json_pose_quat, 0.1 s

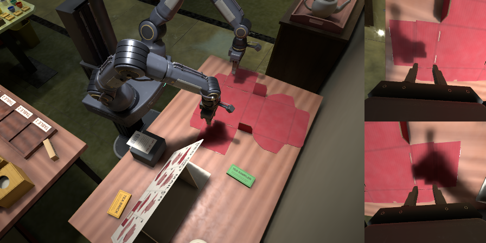R 487 -59 90, 0 11 -99, 1 -99 -11, 38. L 482 279 89, 1 -11 -99, 1 -99 11, 38. Base. Camera 688 -623 955, -30 47 -83, 89 45 -7
{"right": {"position": [0.487, -0.059, 0.090], "rotation": [0.055, -0.998, -0.003, -0.002], "gripper": 0.038}, "left": {"position": [0.482, 0.279, 0.089], "rotation": [0.057, 0.998, 0.007, 0.005], "gripper": 0.038}, "base": [0.000, 0.000, 0.000]}

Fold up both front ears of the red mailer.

{"right": {"position": [0.437, -0.071, 0.064], "rotation": [0.047, -0.999, -0.004, 0.001]}, "left": {"position": [0.433, 0.290, 0.064], "rotation": [0.042, 0.999, 0.007, -0.001]}}
